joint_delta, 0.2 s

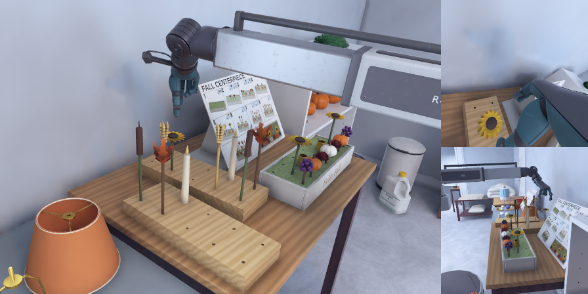R joints 19 91 252 -32 -71 61, 784 -349 244, 0 -1 -100, 26 -97 1, 82, tips 15 -1 122, 24 96 122, 7 96 123, -9 31 78, -19 32 70. Torso joints 689. Base. Camera 509 574 579, 14 -89 -42, -98 -19 9

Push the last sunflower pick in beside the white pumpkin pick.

R495477504495522517501t500500500i500500500m500500500r500500500l500500500 B500500500
